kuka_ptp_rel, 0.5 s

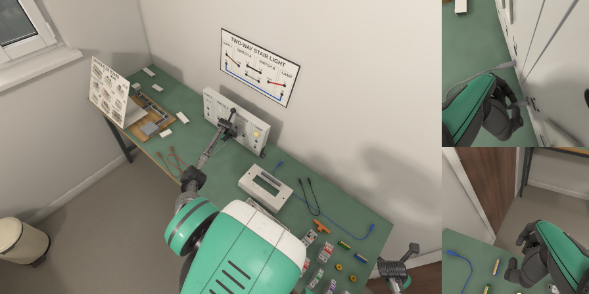R joints 66 88 -61 125 57 -87 140, 457 -396 175, 47 24 -85, 1 -96 -26, 14, tips 18 26 107, 17 67 108, 6 43 74, -10 40 66, -22 39 60. L joints 46 39 -9 59 30 -80 94, 617 501 51, 45 -43 -78, 4 -86 50, 0, tips 17 -35 106, 19 -56 108, 6 -45 64, -10 -43 56, -21 -42 51. Torso joints 291. Base. Camera -102 -24 1146, 45 39 -80, 68 -74 2

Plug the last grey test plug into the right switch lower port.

R: PTP_REL {A1 0.01, A2 -0.41, A3 -0.01, A4 -0.33, A5 -0.12, A6 -0.18, A7 -0.09}
R: GRIP(14.3)
L: PTP_REL {A1 2.75, A2 -1.14, A3 -0.97, A4 -3.83, A5 -0.99, A6 1.31, A7 -0.63}
L: SET_middle({middle_x 0.0, middle_y 0.0, middle_z -1.2})
SET_base({forward -0.3, left -0.2, turn_left 0.05})
